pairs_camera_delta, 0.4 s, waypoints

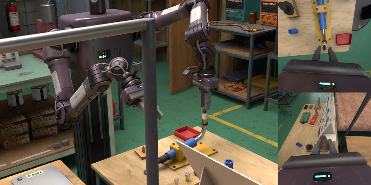R 52 76 1202, 56 74 -37, -74 25 -62, 25. L 257 49 1483, 4 94 34, -41 -30 86, 26. Base. Camera 756, -4 -94 -34

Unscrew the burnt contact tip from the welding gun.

R: position x=+0 y=+0 z=+0 rotation rx=+0.0 ry=+0.0 rz=+0.0 grip=-25 | L: position x=+1 y=+15 z=+5 rotation rx=-0.8 ry=-10.5 rz=-3.8 | base forward=+0 left=+0 turn_left=+0.0
